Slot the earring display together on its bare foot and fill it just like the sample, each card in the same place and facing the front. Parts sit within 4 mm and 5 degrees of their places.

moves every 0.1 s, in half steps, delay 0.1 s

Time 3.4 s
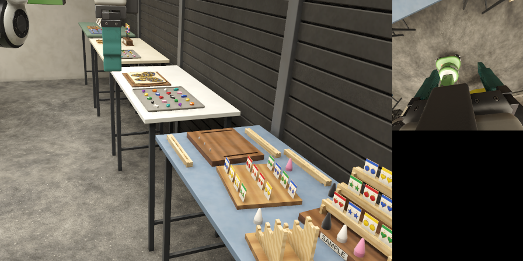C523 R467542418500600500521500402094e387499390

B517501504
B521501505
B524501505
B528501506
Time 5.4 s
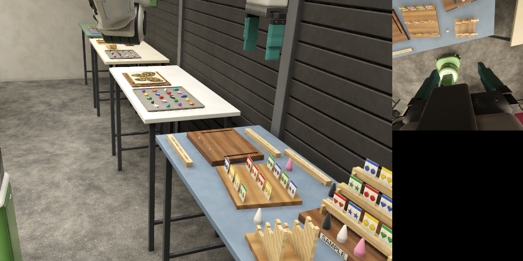C523 R542542458500600500532500405094e466498422

B528501506
B525501505
B521501505
B517501504
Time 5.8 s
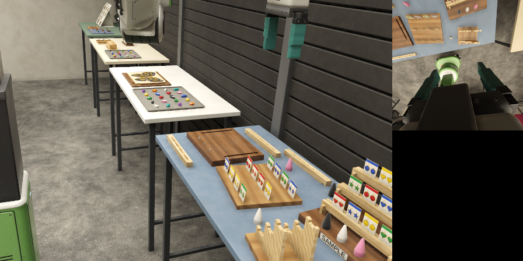C523 R556542466500600500534500406094e481498429

B514501503
B510500502
B506500501
hold
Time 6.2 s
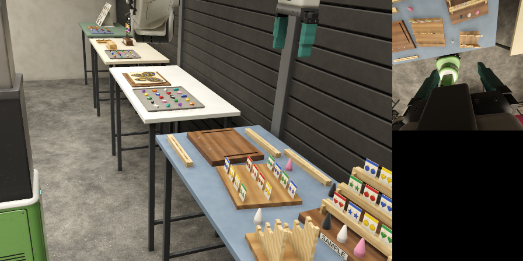C523 R561542470500600500535500406094e485498431

hold
hold
hold
hold
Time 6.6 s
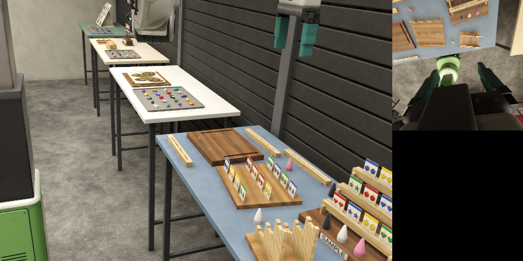C523 R561542470500600500535500406094e486498431

R500508498500508500460
R503520495500518500460
R506530491500526500460
R506538489500534500460
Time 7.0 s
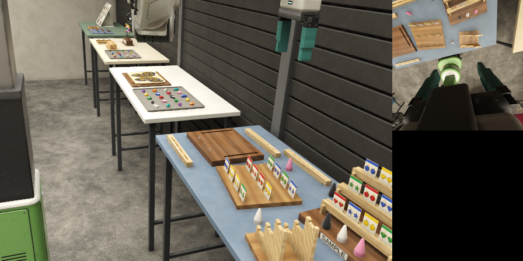C523 R562545469500600500526500403088e486499431

R506546489500536500460
R509550488500536500460e499510496
R511556486500538500466e501510496
R512560484500538500500e501514494
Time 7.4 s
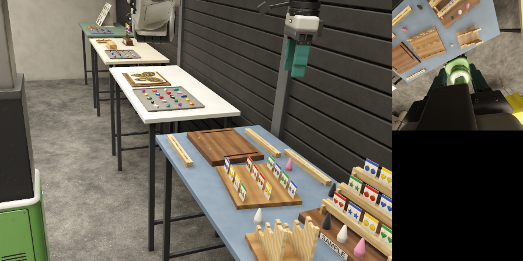C523 R564555466500600500499500400052e486501430

R512566482500536498500e504522493
R512570482498536498500
R512574482498536500500
R512576480500536500500
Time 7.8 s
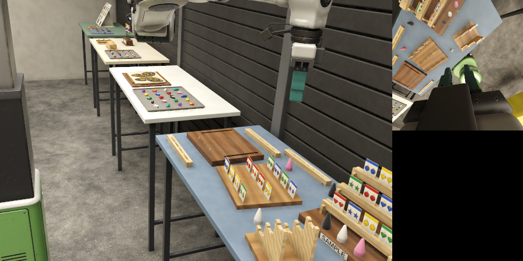C523 R566570463500600500472500404031e487505429

R512578480500538500500
R512578480500538500500e510538492
R514578481500536498500e513538495
R515578479498536498500e513542495
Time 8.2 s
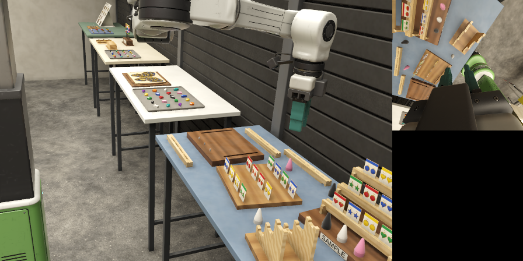C523 R569587458500600500446500416031e490514427

R512578480498536500500e513546495
R512578482500538500500e515546497
R512574482500538498500
R512570482500536498500
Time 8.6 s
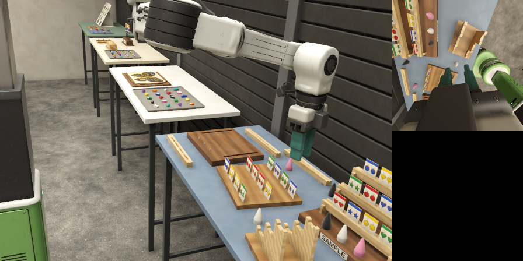C523 R572604454500600500425500434031e493524426

R512568484500536500500
R512566484498536500500
R509558486498536500500
R507554487500536500500e507538504
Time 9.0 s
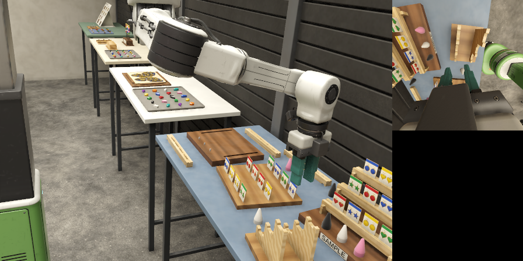C523 R574619451500600500410500457031e495534426

R506550489500534500500e507532504
R506548493498530500500e507528504
R503536496500518500500
R503518496500508498500
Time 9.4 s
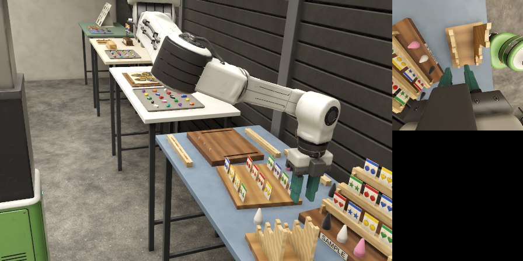C523 R576630449499600500402499479031e497542427

R500510498
hold
hold
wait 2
R498510500
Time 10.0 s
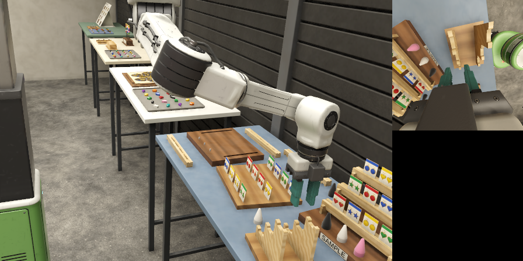C523 R576632448500600500402500481031e497544427

R498522500
R500538500
R502550502
R500558502498498502500
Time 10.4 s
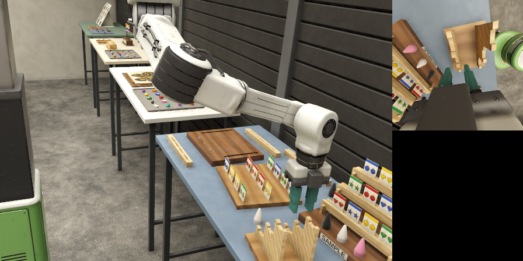C523 R576638448500600500402500481031e498547427

R500556500e511528508
R500548500500500500500
R500538500
R498526500
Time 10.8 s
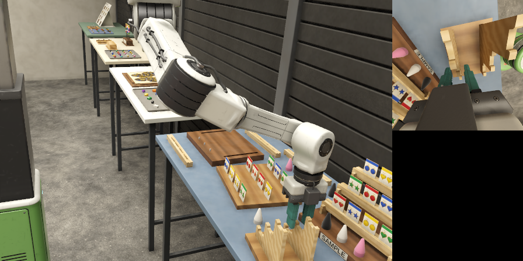C523 R576650448499600500402499481031e500556430

R500516500
R500508500
hold
hold
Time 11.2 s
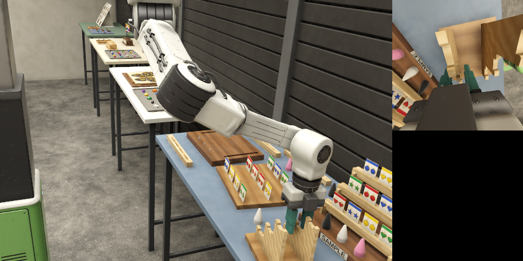C523 R576652448499600500402499481031e500557430

R500498500500500500468
hold
hold
hold
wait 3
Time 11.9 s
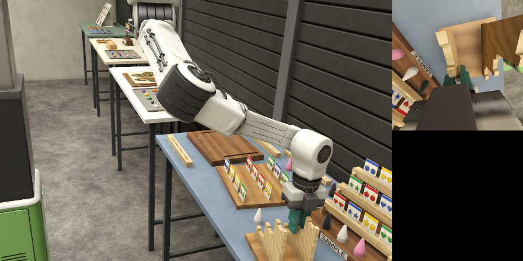C523 R576652448499600500402499481011e500557430

hold
hold
hold
R500488500
R500474502
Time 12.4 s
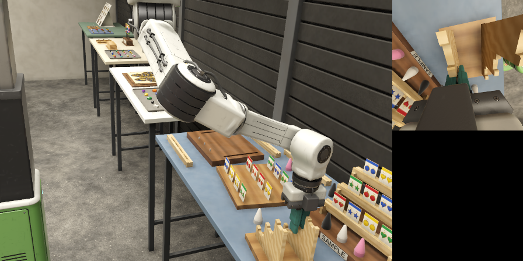C523 R576652448499600500402499481008e500557430

R497456516500496498500
R493448533500488500500e496464491
R486450556498478500500e502460492
R483456580498470500500
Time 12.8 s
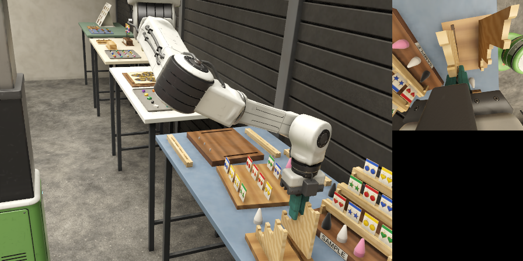C523 R574642455500600499404500472008e499550428

R478466594500466500500
R477474599500466500500
R476480603500468500500e531494509
R476484605500470500500e540496513
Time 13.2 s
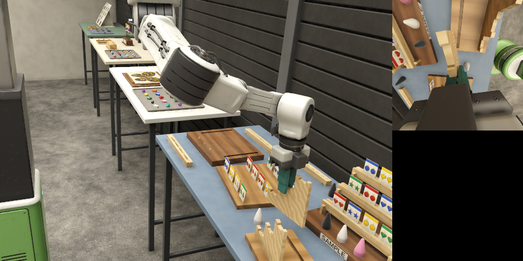C523 R570636474501600499412500452008e502548429

R476486603500472500500e547502518
R476488605500474500500e552510523
R476490605500476500500e557516528
R476494605500476500500e562520534
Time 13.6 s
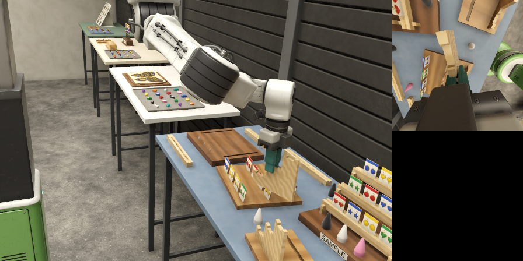C523 R565633496501600498424500435008e512549432

R476494605500476500500e567522541
R476494605500476500500e571524550
R476496605500478500500e574524556
R476498605500478498500e574526565
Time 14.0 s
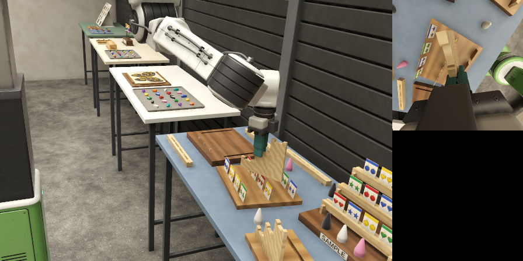C523 R559632522502600498439500421008e530555444

R476498605500478498500e574526575
R476498605500478500500e573526583
R478500606500478500500e569524588
R476502605500478500500e564524593
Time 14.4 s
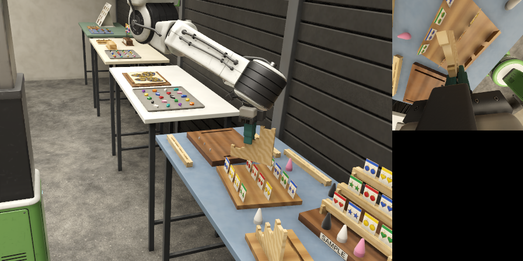C523 R555632542503600498451499413008e542559457

R476502605500478498500e557524598
R476502605500478498500e552520603
R478502606500478498500e545516608
R476504605500478500500e537516606
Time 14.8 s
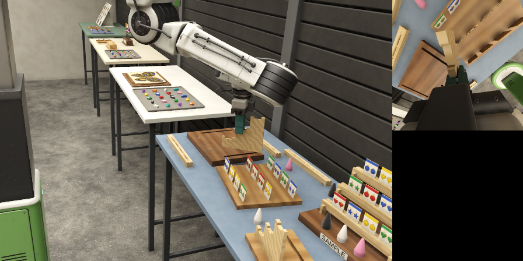C523 R550633565504600498466500406008e555564478

R476506605502478500500e530510611
R476506603502476500500
R476506605500476498500
R476508605500476498500
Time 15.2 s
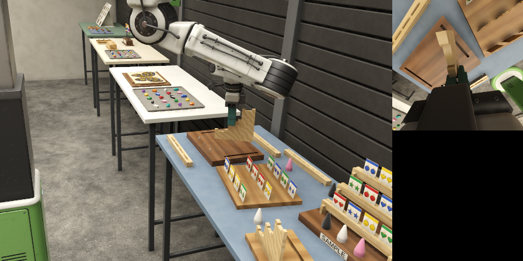C523 R545634588504600499483500402008e562566502

R476508605500474498500e501502611
R476510603502472498500e498492608
R476512603502470498500
R478514604500468498500
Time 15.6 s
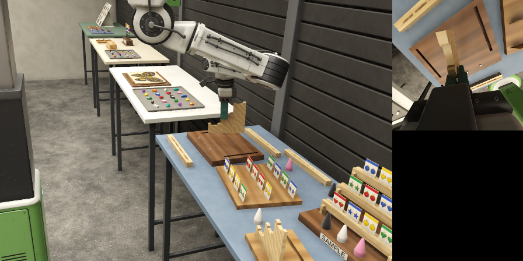C523 R539637613505600500506500400008e562567532

R477516597500466498500
R479520590502466498500e476492587
R485522572502472500500e477492571
R490522555500480500500e477502550
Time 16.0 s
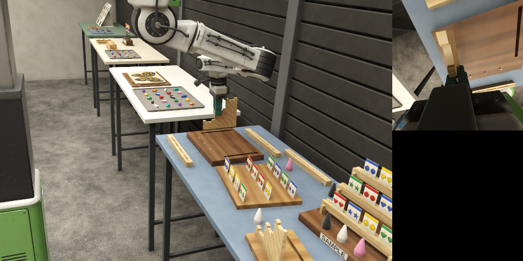C523 R534641631506600501527500404008e558566548

R493520531502488498500
R498516512
R500508500500498500500
hold
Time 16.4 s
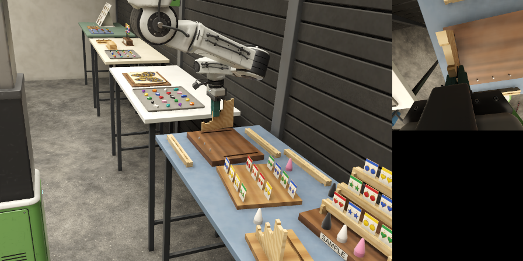C523 R533645637506600502534500406008e554568555

R500498500
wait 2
R500502500
R500506500
R500510500
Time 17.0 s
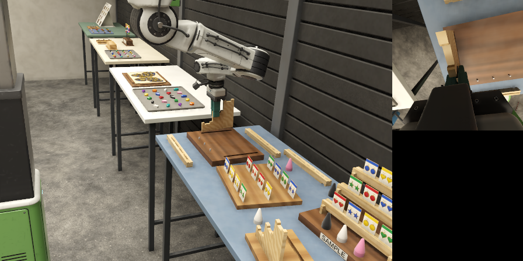C523 R533646637505600502534500406008e554568555

R502510500498502500500
R500508500
R498506500500500500500
R498506500
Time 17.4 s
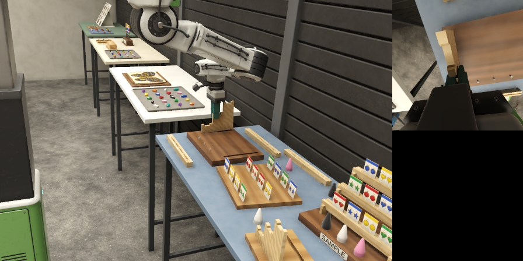C523 R533648637505600501534499406008e553569556

R498506498
R498504498500500502500
R500506500499500504500
R502508500499500506500
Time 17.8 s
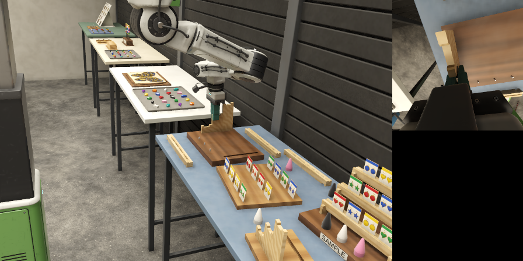C523 R533649637504600501534499406008e553570556

R502508500499500506500
R502508500
R502508500498500502500
R502508500
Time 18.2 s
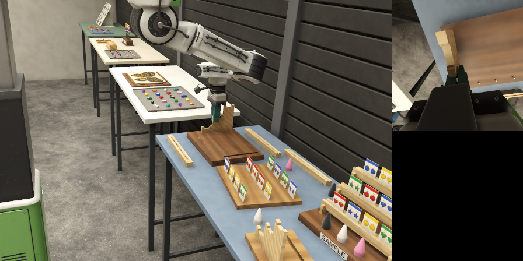C523 R534651637501600500534500406008e552571556

hold
hold
R500500500
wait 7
R500500500500500500516
hold
hold
hold
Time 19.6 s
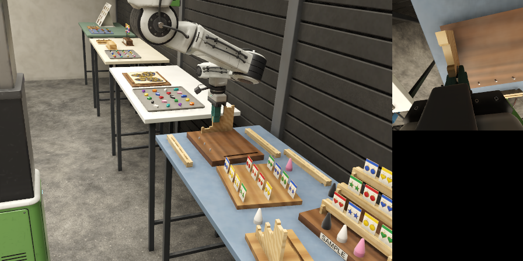C523 R534652637501600499534499406012e552571556

hold
hold
R500498500
R500488500
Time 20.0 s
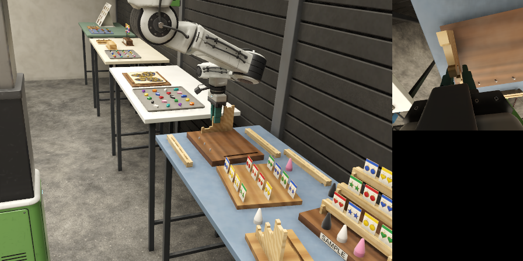C523 R534652637501600499534499406024e552571556

R500476500
R500454498
R500430498
R500426498e518464494
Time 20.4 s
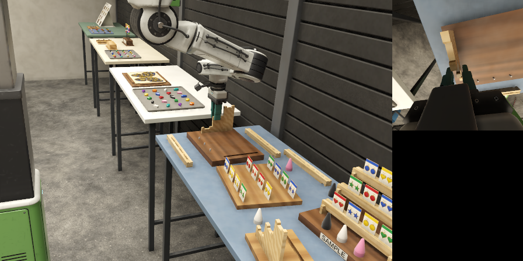C523 R534646637501600499534499406024e553569556

R501440494500502502508e516468493
R510460473500510502500e520478474
R519474449500520500500e525492448
R528482424500528500500e528502424
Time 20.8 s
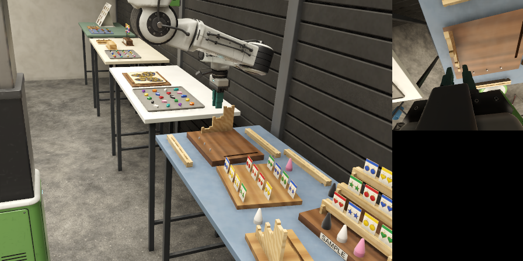C523 R535634635500600499531499405024e557563553

R531488409500534500500e528506406
R534490399500536500500e524504397
R532490394500534500500
R532492394500530502500
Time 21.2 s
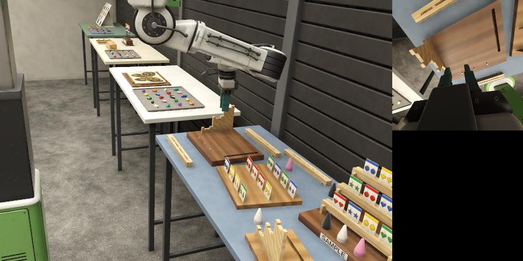C523 R541631616500600500508500400032e563563533

R531494392498528502500e503502388
R529494392498526500500e497496389
R527494391500526500500e489496387
R525496391500524500500e481496388
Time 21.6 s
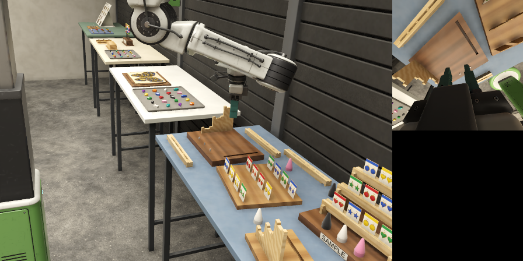C523 R549629590500600500484500401032e563564502

R523494390498524500500e472494388
R521494392498524500500e466492391
R521496392500522502500e458490391
R519498390500522502500e449486391
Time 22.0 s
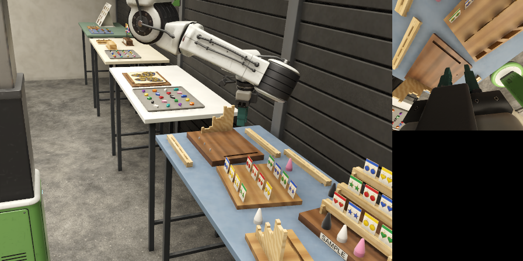C523 R553628569500600500468500405032e558563483

R517498389498522500500e443484394
R515498389498522500500e435484401
R513498388500524500500e428480405
R511498388500524500500
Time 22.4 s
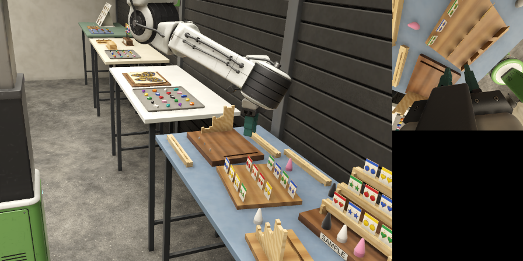C523 R557627542500600500451500413032e541559455

R511498390498522500500
R509498389498522500500
R507498389500522500500e414474435
R503498388500524500500e410472440
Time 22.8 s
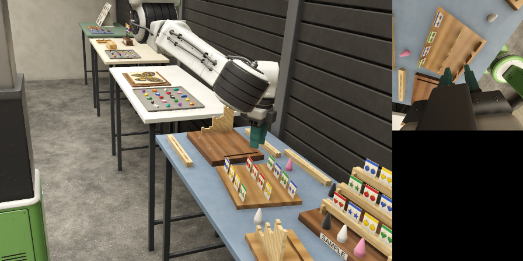C523 R559627521500600500438500421032e527556442

R503500388500524500500e410478450
R501502388500524500500e411476457
R499502389500524500500
R497500387498526502500
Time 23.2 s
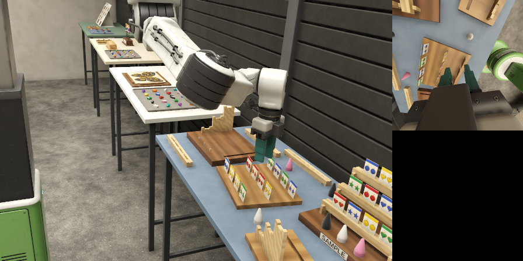C523 R560627494500600500424500435032e503549429

R497502389500528502500
R495502389500530500500
R491504388500532500500e431488488
R490506392498534500500e442488492
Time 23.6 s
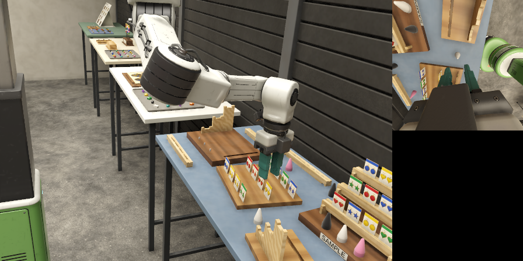C523 R559628469499600501412500453032e487547425

R491508398498534500500e450494496
R491510414500530500500e458500497
R492510431500524500500e474500499
R495512458500516500500
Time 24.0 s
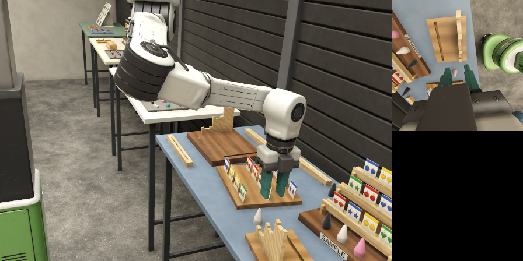C523 R557630449499600501403500475032e478546425

R496512479498508500500
R497510493
R500504498
hold
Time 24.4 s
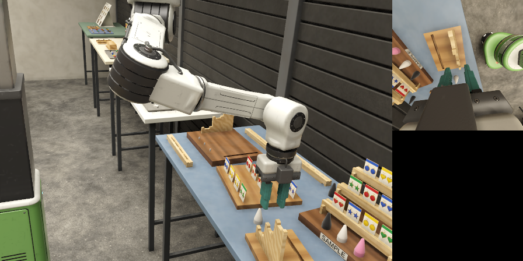C523 R556632444500600500402500481032e477547425

hold
hold
R500508502
R500522502
R500538500
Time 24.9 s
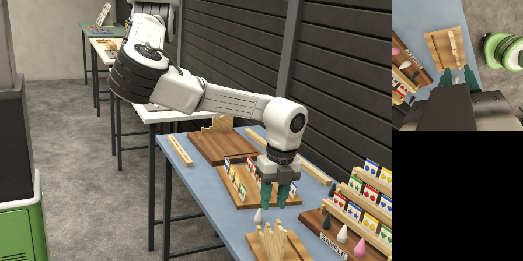C523 R556633445500600500402500481032e477549425

R498550498
R498556500
R500556500
R500548502e505528507
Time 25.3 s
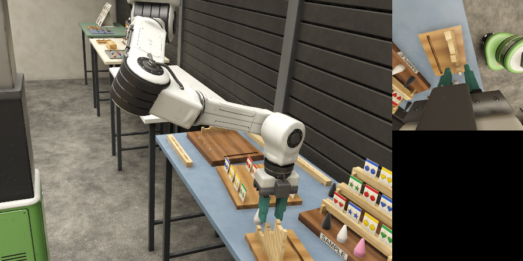C523 R556643444499600500402499481032e478555426

R500538502e505518505
R500524500
R500516500
hold
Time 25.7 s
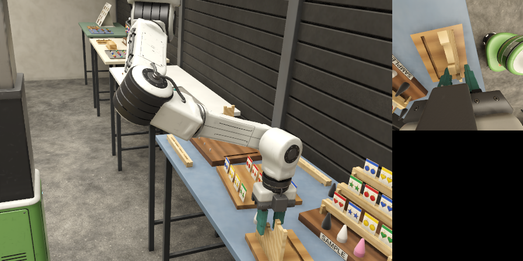C523 R556652445499600500402499481032e479560428

hold
hold
R500500500500502500468
hold
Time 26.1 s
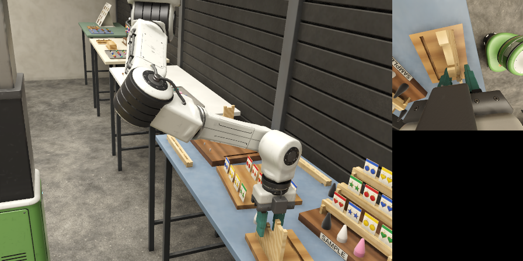C523 R556652445500600500402500481032e479560428

hold
R500498500
hold
hold
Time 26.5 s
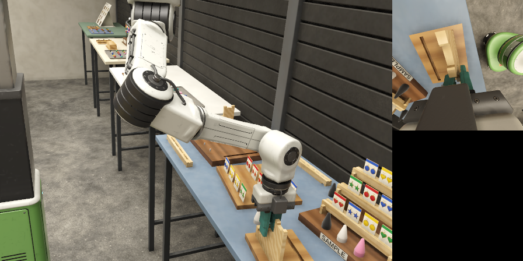C523 R556652445500600500402500481011e479560428

hold
hold
R500492500
R500480500
R501462506500496500500
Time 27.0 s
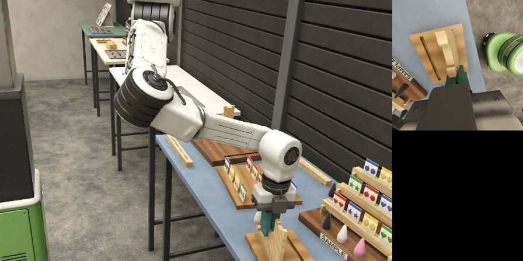C523 R556652445500600500402500481008e479560428

R504444521498488500500
R507438542498478500500e512460490
R508446559500470500500e522462492
R510456571500464500500e531472496
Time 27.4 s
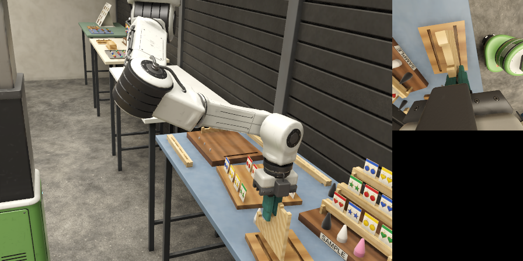C523 R557642449500600499404500473008e480554426

R511464582500462500500e539482500
R512470590500462500500e549484502
R510472598500462500500
R509476604498464500500
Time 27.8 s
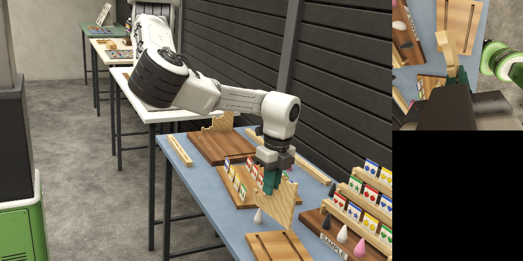C523 R559633466500600499415500448008e488549426

R508478608498464498500
R506482609500466498500e577502522
R506486609500468500500
R504490609500468500500
